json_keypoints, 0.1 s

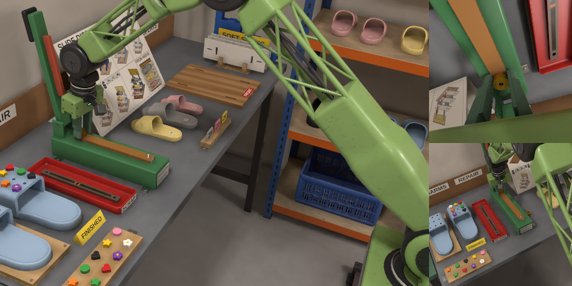R 985 -50 72, 9 -1 -100, 12 99 0, 26. Camera 258 909 834, 28 -79 -54, -92 -39 10
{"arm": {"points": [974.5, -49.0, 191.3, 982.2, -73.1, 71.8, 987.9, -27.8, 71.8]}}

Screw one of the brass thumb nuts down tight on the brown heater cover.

{"arm": {"points": [976.2, -44.4, 192.3, 977.5, -65.9, 72.8, 993.8, -32.6, 72.8]}}
